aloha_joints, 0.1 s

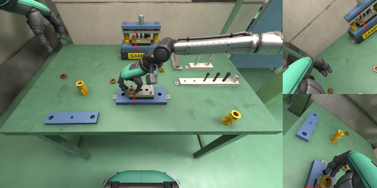R joints 105 32 -109 103 101 -36 -13, 461 44 80, 2 2 -100, 22 98 3, 31, tips 15 24 124, 23 69 125, 6 70 125, -10 40 66, -22 39 59. L joints 96 71 -67 113 -106 82 -140, 517 287 260, -1 0 -100, -100 0 1, 71, tips 15 -4 124, 24 -89 125, 6 -89 125, -10 -40 66, -21 -39 59. Torso joints 236. Base. Head 0 44. Camera 139 0 460, 62 0 -79, 0 -100 0
[1.673, 1.238, -1.168, 1.965, -1.855, 1.439, -2.441, 0.73, 0.015, -0.004, 0.124, 0.024, -0.089, 0.125, 0.006, -0.089, 0.125, -0.010, -0.040, 0.066, -0.021, -0.039, 0.059, 1.841, 0.558, -1.899, 1.797, 1.757, -0.631, -0.224, 0.32, 0.015, 0.024, 0.124, 0.023, 0.069, 0.125, 0.006, 0.070, 0.125, -0.010, 0.040, 0.066, -0.022, 0.039, 0.059, 0.236, 0.000, 0.000, 0.000, 0.001, 0.771]

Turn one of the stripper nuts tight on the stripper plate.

[1.675, 1.239, -1.167, 1.964, -1.853, 1.441, -2.442, 0.73, 0.015, -0.004, 0.124, 0.024, -0.089, 0.125, 0.006, -0.089, 0.125, -0.010, -0.041, 0.066, -0.022, -0.039, 0.059, 1.636, 0.530, -1.656, 1.638, 1.928, -0.906, -0.736, 0.32, 0.015, 0.023, 0.124, 0.023, 0.069, 0.125, 0.006, 0.070, 0.125, -0.010, 0.040, 0.066, -0.021, 0.039, 0.059, 0.235, 0.000, 0.000, 0.000, 0.001, 0.771]
